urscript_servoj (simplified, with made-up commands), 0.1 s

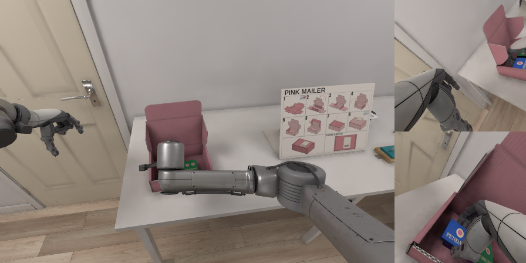R joints 60 9 -80 93 22 -80 81, 567 182 36, 0 -1 -100, 95 32 0, 50, tips 13 16 134, 25 82 135, 7 83 135, -11 82 132. L joints -8 76 11 130 64 -67 28, 504 481 216, 3 0 -100, -99 14 -3, 58, tips 10 0 134, 16 -102 135, 7 -47 80, -11 -44 71. Torso joints 789. Base. Camera 138 15 644, 73 10 -67, 13 -99 0
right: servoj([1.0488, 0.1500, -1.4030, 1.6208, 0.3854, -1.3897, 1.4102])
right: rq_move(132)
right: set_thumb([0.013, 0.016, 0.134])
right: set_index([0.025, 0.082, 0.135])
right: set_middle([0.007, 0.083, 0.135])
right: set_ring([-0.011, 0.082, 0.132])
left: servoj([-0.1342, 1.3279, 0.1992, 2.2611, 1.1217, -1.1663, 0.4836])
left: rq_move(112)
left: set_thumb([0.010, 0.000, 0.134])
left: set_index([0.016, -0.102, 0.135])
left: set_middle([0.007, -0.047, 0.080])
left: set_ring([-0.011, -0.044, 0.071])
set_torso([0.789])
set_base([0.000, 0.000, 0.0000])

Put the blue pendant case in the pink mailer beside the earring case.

right: servoj([1.0441, 0.1509, -1.4059, 1.6202, 0.3786, -1.3860, 1.4128])
right: rq_move(136)
right: set_index([0.025, 0.083, 0.136])
right: set_ring([-0.011, 0.083, 0.132])
left: servoj([-0.1336, 1.3275, 0.1980, 2.2603, 1.1215, -1.1659, 0.4832])
set_base([0.000, 0.000, -0.0001])
